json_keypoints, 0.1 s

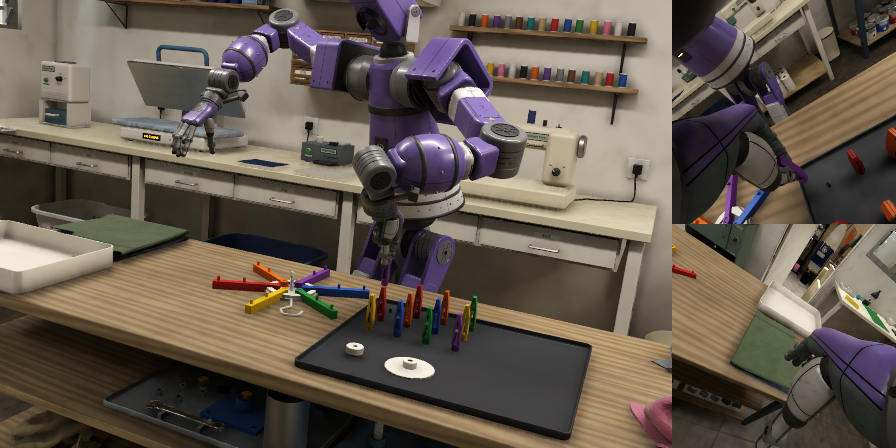R 371 -389 222, 0 0 -100, 95 30 0, 96, tips 15 -12 123, 21 106 124, 4 106 125, -13 107 122. L 330 356 110, 0 1 -100, 86 51 1, 0, tips 14 -36 124, 17 -56 126, 7 -45 63, -10 -38 59. Base. Camera 1321 1367 489, -63 -75 -22, -78 62 9
{"right": {"points": [370.6, -389.0, 341.9, 315.2, -406.5, 221.9, 426.0, -372.1, 221.8], "thumb": [15.0, -12.0, 123.1], "index": [21.1, 105.6, 124.2], "middle": [4.0, 106.3, 125.3], "ring": [-12.5, 106.7, 121.6]}, "left": {"points": [329.9, 355.4, 230.3, 339.0, 361.4, 110.4, 321.8, 351.2, 110.2], "thumb": [14.2, -35.9, 124.3], "index": [16.8, -56.0, 125.7], "middle": [6.6, -44.5, 63.1], "ring": [-10.1, -38.0, 59.0]}, "base": [0.0, 0.0, 0.000]}

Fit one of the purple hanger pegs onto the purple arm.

{"right": {"points": [370.6, -388.7, 341.6, 315.2, -406.5, 221.7, 426.0, -372.0, 221.6]}, "left": {"points": [334.5, 311.5, 241.0, 342.2, 317.6, 121.0, 326.3, 305.4, 121.0], "thumb": [20.1, -68.0, 109.3], "index": [22.0, -25.3, 108.7], "middle": [6.6, -44.6, 63.1], "ring": [-10.1, -38.0, 59.1]}}
